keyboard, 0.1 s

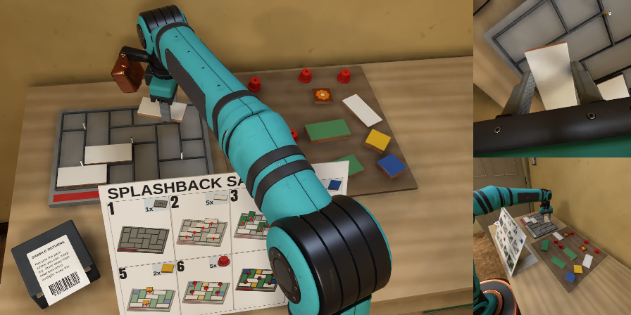R -106 788 714, 0 100 3, -16 3 -99, 49. Base. Camera 884, 5 81 59, 100 -6 0

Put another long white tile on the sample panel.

> a13 f7 s5 q3 x9
